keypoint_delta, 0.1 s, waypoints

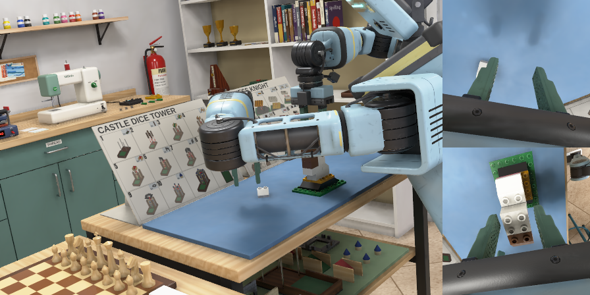R 219 327 1462, 0 100 1, 70 1 -71, 47. L 17 431 1406, -1 100 0, -100 -1 -3, 48. Base. Camera 1328, -3 23 97, 99 12 0

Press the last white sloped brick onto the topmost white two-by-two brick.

R499480499502500502502500502 L509500510502500499502500501 B500500500
